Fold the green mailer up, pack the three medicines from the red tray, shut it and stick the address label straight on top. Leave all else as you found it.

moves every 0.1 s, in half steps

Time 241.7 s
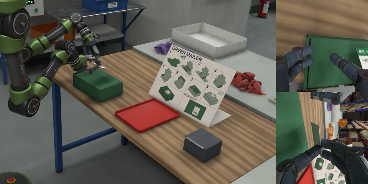C527 R457700702570530565522405521000t500492645i512505645m488504646e389705598 L450708736527596497567479429029t500524645i512477647m488477646e357689704

hold
hold
L500498497
hold
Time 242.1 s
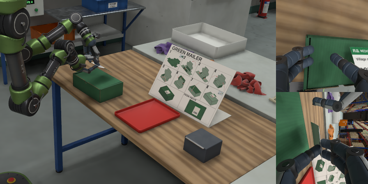C527 R456701703570531565522405521000t500492645i512505645m488504646e389705600 L450708736527596497567479429029t500524645i512477647m488477646e357689704

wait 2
R500500497
hold
Rt500509496m500491495
R500500497
hold
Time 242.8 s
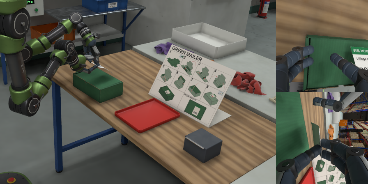C527 R456701703569531565522405521000t500492645i512505645m488504645e389705600 L450708736527596497567479429029t500524645i512477647m488477646e358689704

hold
R500514497499498501500
R500528497496496504500 L501500493500500503500
R498542496493496507500 L522504466502500510500
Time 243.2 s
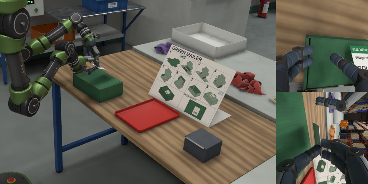C527 R456703703568532565523405523000t500492645i512505645m488504645e389705599 L450708735526596497567480429029t500524645i512477647m488477646e358689704

R495546493491496510500 L546510437504500520500
R491546489488496513500 L566516411504502528500
R488544487484498518500 L574518400506502532500
R486544485479500524500 L572518398506502532500
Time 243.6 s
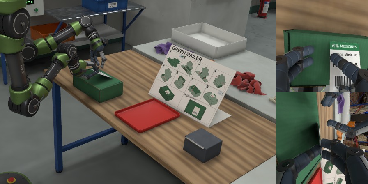C527 R455711702565541564529409529000t500492645i512505645m488504645e389705599 L460711724512599499569491428029t500524645i512477647m488477646e366685700

R487542488474500525500 L564514407507502528500
R488530492480500520500i500491496m500492496 L546510434505500521500
R493516496 L525504460503500511500
R496506499495500506500
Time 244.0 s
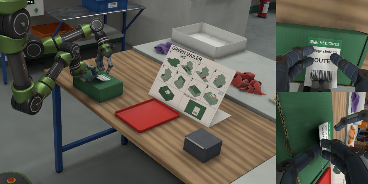C527 R453716700560554559538416538000t500491645i512505645m488504645e391704602 L467713714501600501569500428029t500524645i512477647m488477646e375679696

hold
hold
R499498499
Rt500507497i500493497m500494497
Rt500502499i500498499m500498499
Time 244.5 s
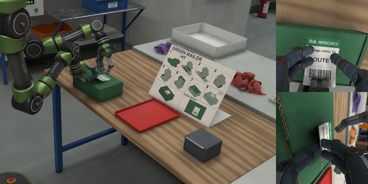C527 R453716700560554559539416538000t500491645i512505645m488504645e391704603 L467712713501600501569500428029t500524645i512477647m488477646e376678696

Rt500499500i500501500m500501500
Rt500498500i500502500m500502500
Rt500497500i500504500m500503500
Rt500495500i500505500m500505500
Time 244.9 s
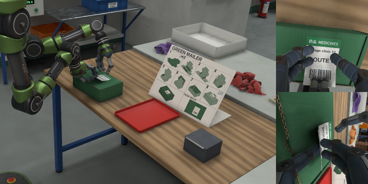C527 R453716700560554559539416538000t500489645i512507645m488506645e391704603 L467712713501600501569500428029t500524645i512477647m488477646e376678696

Rt500490501i500510501m500511501
Rt500489500i500509501m500510501
Rt500490500i500507501m500508501
hold
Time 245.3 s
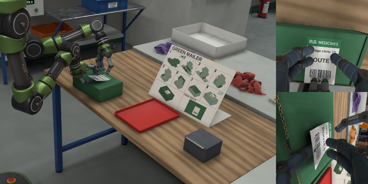C527 R453716700560554559539416538021t500478645i512516646m488516646e391704603 L467712713501600501569500428029t500524645i512477647m488477646e376678696

Ri500502500 L499502499
R500496500 L499516499
R502494504 L497532500
R505490507t500500501 L497540500
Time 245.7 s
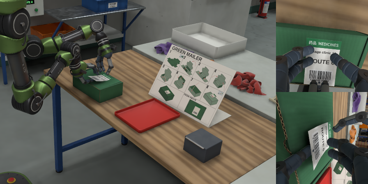C527 R454716700560554559539416538025t500476645i512518646m488518647e392704603 L467714713501600501569500428029t500524645i512477647m488477646e375679696

R506488508 L497540500
Rt500502500 L499532499
Rt500502500 L499526499
Rt500503500
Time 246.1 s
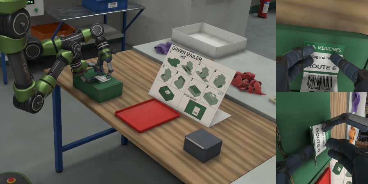C527 R455714701560554559539416538024t500477646i512518646m488518647e392704605 L467719714501600501569500428029t500524645i512477647m488477646e375679696

hold
R500498500t500504499 Li500499500
R499498499t500504499
R488496489t500504499 Lt500501501
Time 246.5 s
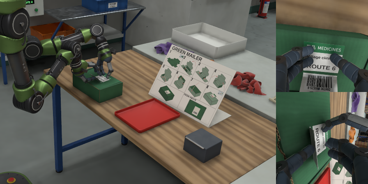C527 R455714702560554559539416538022t500478646i512518646m488518647e393704605 L467719713502600502569500428029t500523645i512477646m488477646e375679696

R475494477
R463494467t500504499 Lt500502501i500500501m500500501
R457490458t500506498
R461490465t500507497
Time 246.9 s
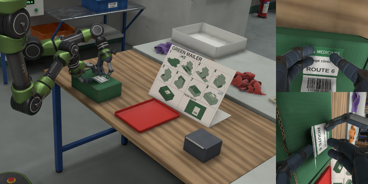C527 R451714698560554559538416538025t500476647i512518646m488518647e390704601 L467719713502600501569500428028t500523645i512478646m488478646e375680696

Rt500508497 Lt500503501
hold
Rt500508497 Lt500503502m500497502
Lt500504502
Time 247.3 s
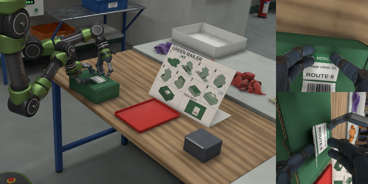C527 R449714696560554559538416538022t500479646i512518646m488518647e389705598 L467719713501600501569500427028t500523645i512477647m488479646e375679696

Rt500507496 Lm500496502
L496514502
R499496499 L497504500m500495502
R501498501 L496494499
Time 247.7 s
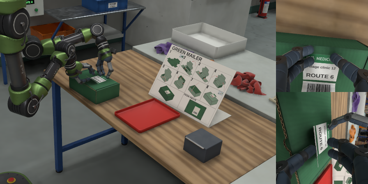C527 R449714696560554559538416538020t500481645i512518646m488518647e389705598 L467719713502600501569499428029t500523646i512477647m488479646e375679696

L488490489t500504501m500494502
R503498500t500503499 L478488480
Rt500501500 L467490471500502500500t500500499
Rt500499501 L463494467t500498499m500501499
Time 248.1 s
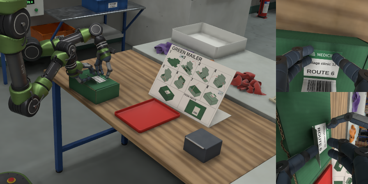C527 R449714696560554559539416538016t500485643i512518646m488518647e389705599 L465718711501600501569500428035t500527646i512477647m488474648e373681694

Rt500498502 L470506473m500503499
R499500499t500497502 L481518483t500498500
Rt500497502 L491526492m500502499
Rt500496501 L497526497t500499500
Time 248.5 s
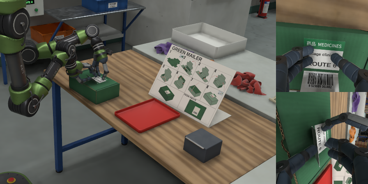C527 R449714696560554559539416538019t500482645i512518646m488518647e389705599 L462719708501600501568500427031t500524646i512477647m488476647e370684692

Rt500497501 L497524497
Li500501500
hold
R497500500t500499500
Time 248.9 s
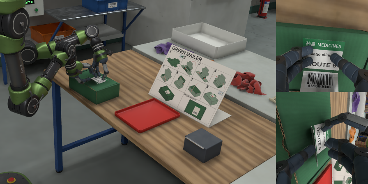C527 R449714696560554559539416538021t500480646i512518646m488518647e389705599 L462719708502600502568500427031t500524645i512476646m488476646e370684692

R491502492499500501500
R482502484496500504500 Li500501500
R473502476493500507500 Lt500495499i500504500m500504500
R470500473492500509500t500502499 Lt500491497i500507498m500507498
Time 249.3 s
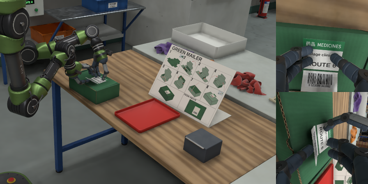C527 R448715694559556558540417539025t500476647i512518646m488518647e389705598 L462719708502600501568499427030t500523645i512476646m488476646e370685692

R473496476493500507500t500504498 Lt500488496i500510498m500509498
R484498485t500503499
Lt500497499i500505500m500505500
Lt500511504i500495503m500495503
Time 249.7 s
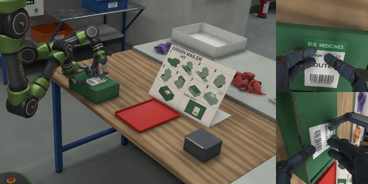C527 R444714692557559557542420542021t500480645i512518646m488518647e388705597 L461720708501600502568501427013t500512641i512482644m488482644e370685692

Lm500493503
Li500493504m500493504
Lt500510503i500493503m500493503
Lt500510503i500494503m500493503
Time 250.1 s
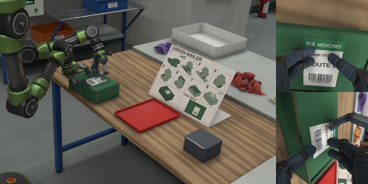C527 R444714691557559556542420542020t500480645i512518646m488518647e388705597 L462719708502600502568500427024t500520644i512479646m488479646e370684692

R501500501 Lt500509503i500494503
Lt500509502i500494503m500493503
Lt500509502i500493503
Lt500509502m500493503
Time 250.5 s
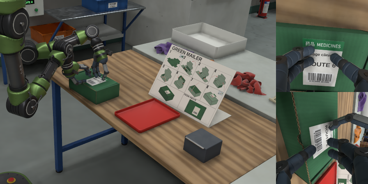C527 R444714691557559556542420542020t500480645i512518646m488518647e388705597 L462719708502600502568500427029t500524645i512478646m488478646e370684692

Lm500492503
Lt500507502m500492502
Li500493503
hold
R516496479t500491500i500509500m500509500 Li500492502m500491502
R545486441t500483500i500518500m500518500 Lt500505501m500492502
R580478408501500499500t500482500i500519500m500519500 L494512500
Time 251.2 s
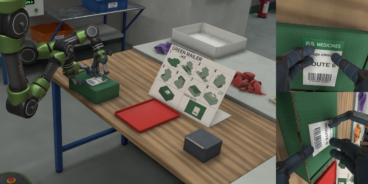C527 R446714689557560557542420542035t500473645i512525647m488525647e388705596 L462719708502600501568499427031t500525646i512478647m488477647e370684692

R612476393503500494500 L491492498i500491502m500492502
R634476395504500493500 L479484487
R647476398505502491500 L464488471t500503501
R650474401507502490500 L458498465t500497500i500497501m500499500
